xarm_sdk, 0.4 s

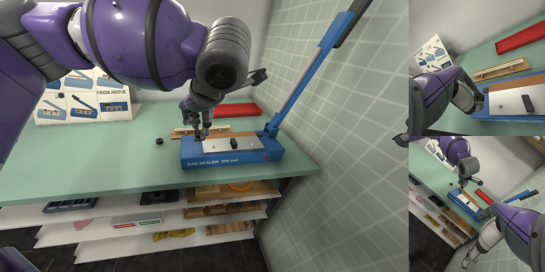R 338 -152 261, 0 0 -100, 80 60 0, 96, tips 15 -12 123, 21 106 124, 4 106 125, -13 107 122. L 495 159 116, 0 0 -100, -61 -79 0, 10, tips 15 -29 124, 15 -64 125, 7 -45 63, -10 -43 55. Base. Head 22 37. Camera 214 32 339, 74 30 -61, 37 -93 0
right.set_servo_cartesian([338.2, -151.8, 261.0, -179.7, 0.0, 126.8])
right.set_gripper_position(850)
right.move_thumb(15.0, -12.0, 123.1)
right.move_index(21.1, 105.7, 124.2)
right.move_middle(4.0, 106.3, 125.3)
right.move_ring(-12.5, 106.7, 121.6)
left.set_servo_cartesian([495.1, 159.2, 116.4, -179.9, 0.1, -37.7])
left.set_gripper_position(90)
left.move_thumb(15.3, -29.1, 124.1)
left.move_index(15.4, -63.9, 124.7)
left.move_middle(6.6, -44.7, 62.6)
left.move_ring(-10.4, -43.2, 55.4)
base.move(0.0, 0.0, 0.0)
head.move(21.8, 37.3)

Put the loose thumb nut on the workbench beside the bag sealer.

right.set_servo_cartesian([338.1, -151.7, 261.0, -179.7, 0.1, 126.8])
right.move_thumb(14.9, -12.0, 123.1)
left.set_servo_cartesian([475.4, 242.7, 101.8, -180.1, 0.1, -53.7])
left.set_gripper_position(0)
left.move_thumb(17.0, -42.2, 120.0)
left.move_index(17.1, -51.9, 120.7)
left.move_middle(6.6, -44.8, 62.6)
left.move_ring(-10.4, -43.2, 55.3)
